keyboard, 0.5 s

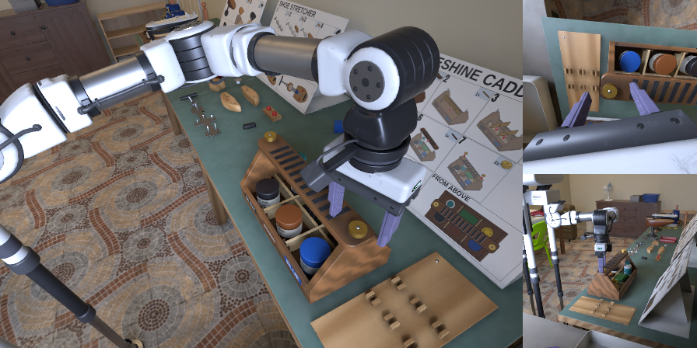R 110 345 275, 0 100 0, -68 0 73, 70. Base. Camera 514, -6 66 75, 100 9 0

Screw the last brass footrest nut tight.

> a54 r70 w8
